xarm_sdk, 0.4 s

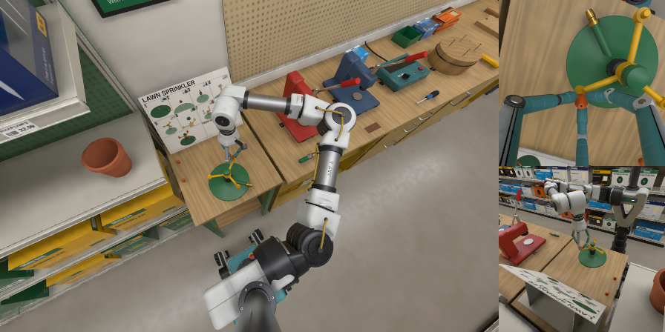R 496 -166 113, -2 2 -100, 19 98 2, 12, tips 0 -13 199, 10 6 198, -10 6 199. Camera 95 -37 906, 37 -20 -91, -48 -88 0
arm.set_servo_cartesian([496.4, -165.9, 112.9, 179.1, -1.4, 169.2])
arm.set_gripper_position(57)
arm.move_thumb(0.0, -13.4, 198.7)
arm.move_index(10.3, 5.9, 198.4)
arm.move_middle(-9.9, 6.1, 198.8)

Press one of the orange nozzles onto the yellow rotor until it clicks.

arm.set_servo_cartesian([496.3, -166.0, 96.2, 178.6, -2.1, 169.2])
arm.set_gripper_position(0)
arm.move_thumb(0.0, -3.9, 195.9)
arm.move_index(-0.3, -2.8, 194.0)
arm.move_middle(1.4, -2.7, 193.8)
